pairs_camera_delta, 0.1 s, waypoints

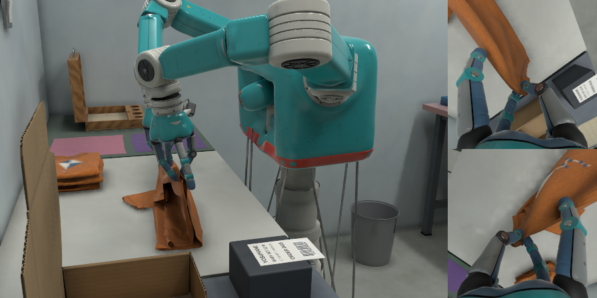R -156 7 1297, 13 94 32, -96 20 -20, 0, tips 0 -6 124, 76 0 122, 0 8 123, -75 0 122. L -88 47 976, 14 94 31, 92 -24 31, 0, tips 0 5 123, 75 0 122, 0 -8 126, -75 0 122. Base. Camera 484, 0 -96 -28

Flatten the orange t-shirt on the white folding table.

R: position x=-21 y=+11 z=-1 rotation rx=+0.0 ry=+0.0 rz=-0.1 grip=+1 thumb thumb_x=+0 thumb_y=+29 thumb_z=-23 index index_x=+0 index_y=+0 index_z=+0 middle middle_x=+0 middle_y=-36 middle_z=-34 ring ring_x=-1 ring_y=+0 ring_z=+0 | L: position x=-28 y=+22 z=+1 rotation rx=+1.0 ry=+2.5 rz=-1.8 thumb thumb_x=+0 thumb_y=-29 thumb_z=-24 index index_x=+1 index_y=+0 index_z=+0 middle middle_x=+0 middle_y=+42 middle_z=-42 ring ring_x=-1 ring_y=+0 ring_z=+0 | base forward=+0 left=+0 turn_left=+0.0
